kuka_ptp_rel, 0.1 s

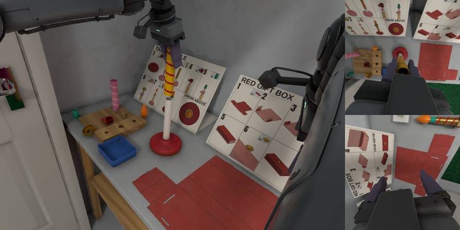R joints -12 4 -5 110 -13 -78 91, 426 -199 297, 33 4 -94, -89 -32 -33, 94. L joints -5 1 -5 109 -6 -85 6, 469 204 339, 34 -3 -94, -9 -100 0, 32. Torso joints 772. Base. Camera 33 -230 540, 61 58 -54, 72 -69 7

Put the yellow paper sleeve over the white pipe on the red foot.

L: PTP_REL {A1 -0.03, A2 0.11, A3 -0.02, A4 -0.78, A5 0.03, A6 0.84, A7 0.02}
L: GRIP(25.5)
